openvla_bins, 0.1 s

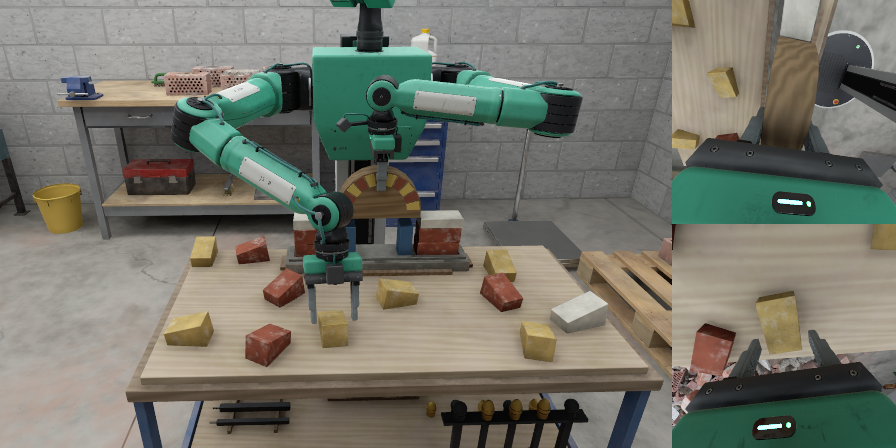R -4 181 985, 3 98 19, 99 -5 12, 70. L 106 -102 1187, 1 90 43, -2 -43 90, 50. Base. Camera 661, 0 -90 -43

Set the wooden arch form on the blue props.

128 135 130 128 128 128 163 128 132 130 128 128 128 92 128 128 128
